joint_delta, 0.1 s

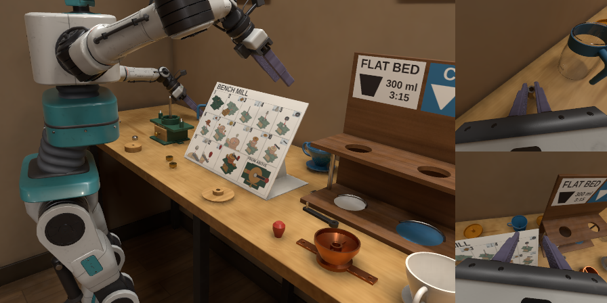R joints 126 58 -109 119 -109 71 68, 556 -261 334, 71 -4 -71, -6 -100 0, 64. L joints 35 56 -25 52 -87 52 -53, 616 541 40, 66 -24 -71, -35 -94 0, 18. Torso joints 376. Base. Camera -13 -1138 492, 40 85 -34, 91 -41 3

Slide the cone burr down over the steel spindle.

R500501500500500500499500 L516529488556482515569482 B500500500
